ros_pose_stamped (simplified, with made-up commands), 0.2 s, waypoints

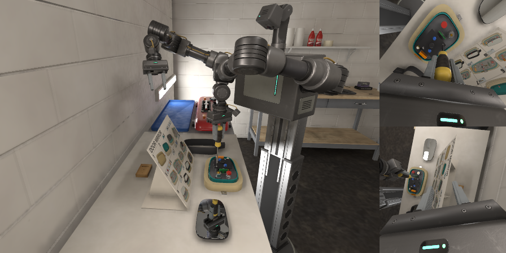R 552 -229 439, 13 51 -85, 97 -26 0, 46. L 356 -32 222, 1 0 -100, 100 -2 1, 29. Base. Camera 987 677 625, -52 -78 -35, -83 55 0
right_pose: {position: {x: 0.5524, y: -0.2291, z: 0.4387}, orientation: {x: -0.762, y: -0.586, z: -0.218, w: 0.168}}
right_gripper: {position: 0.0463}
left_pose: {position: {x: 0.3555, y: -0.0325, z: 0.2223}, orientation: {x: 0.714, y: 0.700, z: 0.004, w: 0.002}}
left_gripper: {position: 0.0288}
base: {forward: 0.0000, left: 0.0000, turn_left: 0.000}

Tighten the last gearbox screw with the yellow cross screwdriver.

right_pose: {position: {x: 0.5523, y: -0.2292, z: 0.4385}, orientation: {x: -0.762, y: -0.586, z: -0.218, w: 0.168}}
left_pose: {position: {x: 0.3547, y: -0.0325, z: 0.2161}, orientation: {x: 0.618, y: 0.787, z: 0.002, w: 0.002}}
left_gripper: {position: 0.0000}
base: {forward: -0.0002, left: 0.0000, turn_left: 0.000}
